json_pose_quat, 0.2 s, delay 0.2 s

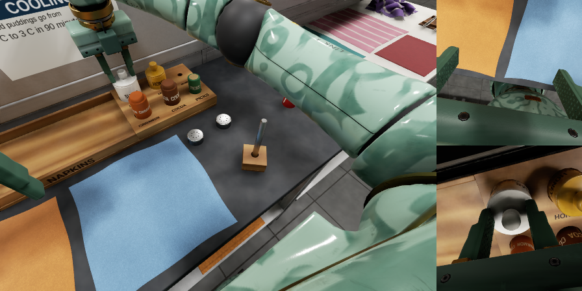R 679 -85 98, 9 1 -100, 1 -100 0, 37. L 389 138 181, 0 0 -100, 0 -100 0, 110. Base. Head -34 54. Camera 199 -41 385, 48 -33 -81, -57 -82 0
{"right": {"position": [0.679, -0.085, 0.098], "rotation": [0.002, -0.999, -0.004, -0.044], "gripper": 0.037}, "left": {"position": [0.389, 0.138, 0.181], "rotation": [0.000, 1.000, 0.000, 0.000], "gripper": 0.110}, "base": [0.000, 0.000, 0.000], "head": [-0.601, 0.949]}

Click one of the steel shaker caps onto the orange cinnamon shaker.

{"right": {"position": [0.655, -0.093, 0.125], "gripper": 0.040}}
